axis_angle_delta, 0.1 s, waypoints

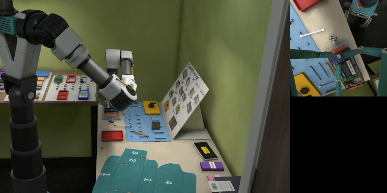R 436 -165 851, -2 0 -100, 27 96 -1, 34, tips 0 -23 168, 20 12 167, -20 11 167. Base. Camera -912 -1261 1677, 77 50 -39, 56 -82 4

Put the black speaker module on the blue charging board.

position: -0.4 -0.2 0.0; rotation: -0.02 0.03 1.00 15.5; thumb: 0.0 0.0 0.0; index: 0.0 0.1 0.0; middle: 0.0 0.0 0.0
base: 0.0 0.0 0.0
